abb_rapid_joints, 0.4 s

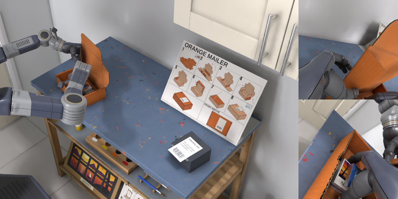R joints 34 76 -99 77 100 -44 -51, 541 -48 796, 18 -1 -98, 12 99 2, 95, tips 15 -8 124, 23 102 125, 6 104 126, -10 40 66, -21 39 59. L joints 24 46 -45 60 90 -49 10, 637 16 880, -11 -91 -41, -99 13 0, 45, tips 16 -15 125, 23 -75 125, 6 -75 125, -10 -40 66, -21 -39 60. Torso joints 506. Base. Camera -169 -1323 2039, 50 54 -68, 74 -67 0
T_ROB_R: MoveAbsJ [33.5,76.2,-99.2,77.3,100.0,-43.6,-51.3], vmax, fine, tool0;
T_ROB_R: g_MoveTo 95.5;
T_ROB_R: Set_thumb [15.3,-7.6,124.5];
T_ROB_R: Set_index [23.3,101.8,124.9];
T_ROB_R: Set_middle [6.3,104.0,125.6];
T_ROB_R: Set_ring [-9.9,40.0,65.8];
T_ROB_R: Set_little [-21.3,38.6,59.3];
T_ROB_L: MoveAbsJ [23.7,45.7,-44.6,60.0,89.8,-49.4,9.6], vmax, fine, tool0;
T_ROB_L: g_MoveTo 45.4;
T_ROB_L: Set_thumb [16.3,-14.8,124.9];
T_ROB_L: Set_index [23.3,-75.0,125.0];
T_ROB_L: Set_middle [6.1,-75.5,124.8];
T_ROB_L: Set_ring [-9.9,-39.9,66.2];
T_ROB_L: Set_little [-21.4,-38.9,59.6];
Set_torso [506.1];
Set_base [0.0,0.0,0.0];

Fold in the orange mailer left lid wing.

T_ROB_R: MoveAbsJ [33.0,76.1,-99.9,76.7,99.4,-43.7,-51.0], vmax, fine, tool0;
T_ROB_R: g_MoveTo 78.8;
T_ROB_R: Set_thumb [15.3,0.5,126.5];
T_ROB_R: Set_index [23.3,96.9,126.9];
T_ROB_R: Set_middle [6.3,100.3,126.4];
T_ROB_R: Set_ring [-9.9,40.0,62.8];
T_ROB_R: Set_little [-20.3,38.6,56.3];
T_ROB_L: MoveAbsJ [23.5,45.8,-44.5,59.7,89.9,-49.2,9.5], vmax, fine, tool0;
T_ROB_L: g_MoveTo 38.8;
T_ROB_L: Set_thumb [15.2,-18.6,123.9];
T_ROB_L: Set_index [23.3,-72.0,125.0];
T_ROB_L: Set_middle [6.1,-72.5,124.8];
T_ROB_L: Set_ring [-10.0,-40.0,66.6];
T_ROB_L: Set_little [-21.2,-39.0,59.9];
Set_base [0.2,-0.2,0.0];
